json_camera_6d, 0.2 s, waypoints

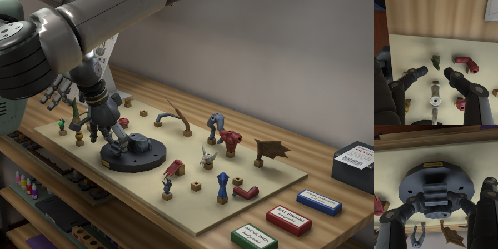R -186 53 1349, 25 78 57, -66 -29 69, 35, tips 0 -27 144, 23 87 141, 0 25 146, -23 85 143. L -351 -79 1594, -12 86 49, 75 -25 62, 28, tips 0 24 145, 23 -100 131, 0 -22 146, -23 -100 131. Base. Camera 638, 0 -92 -39
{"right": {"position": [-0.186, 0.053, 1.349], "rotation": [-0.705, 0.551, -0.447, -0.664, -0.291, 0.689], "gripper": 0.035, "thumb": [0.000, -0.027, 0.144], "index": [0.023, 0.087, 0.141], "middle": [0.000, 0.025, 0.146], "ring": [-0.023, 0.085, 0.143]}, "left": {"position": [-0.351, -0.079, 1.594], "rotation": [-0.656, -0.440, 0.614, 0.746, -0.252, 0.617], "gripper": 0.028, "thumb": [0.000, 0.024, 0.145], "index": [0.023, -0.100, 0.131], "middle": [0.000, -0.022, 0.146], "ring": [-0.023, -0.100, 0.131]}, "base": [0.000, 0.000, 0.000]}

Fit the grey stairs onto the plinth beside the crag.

{"right": {"position": [-0.186, 0.055, 1.350], "rotation": [-0.705, 0.552, -0.446, -0.664, -0.291, 0.689], "gripper": 0.020, "thumb": [0.000, 0.006, 0.130], "index": [0.023, 0.089, 0.140], "middle": [0.000, -0.021, 0.118], "ring": [-0.023, 0.089, 0.139]}, "left": {"position": [-0.351, -0.079, 1.594], "rotation": [-0.656, -0.440, 0.614, 0.746, -0.252, 0.617], "gripper": 0.029, "thumb": [0.000, 0.024, 0.145], "index": [0.023, -0.103, 0.128], "middle": [0.000, -0.023, 0.146], "ring": [-0.023, -0.103, 0.128]}, "base": [0.000, 0.000, 0.000]}
